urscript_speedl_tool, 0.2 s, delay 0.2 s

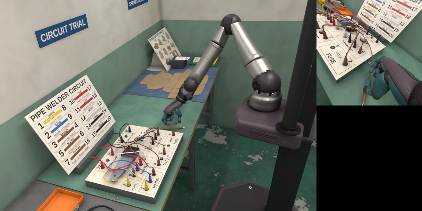R 24 771 1118, 2 97 -24, -100 0 -8, 10, tips 17 29 106, 17 65 108, 6 44 75, -10 40 66, -22 39 60. Base. Camera 1591, -3 50 87, 100 7 0

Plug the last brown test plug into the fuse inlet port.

speedl(in_tool([-0.004, -0.011, -0.002, 0.16, 0.00, -0.61]), a=5)
rq_move(229)
set_thumb([0.000, 0.000, 0.000])
set_index([0.000, 0.000, 0.000])
set_middle([0.000, 0.000, 0.000])
set_ring([0.000, 0.000, 0.000])
set_little([0.000, 0.000, 0.000])
set_base([0.000, 0.000, 0.00])
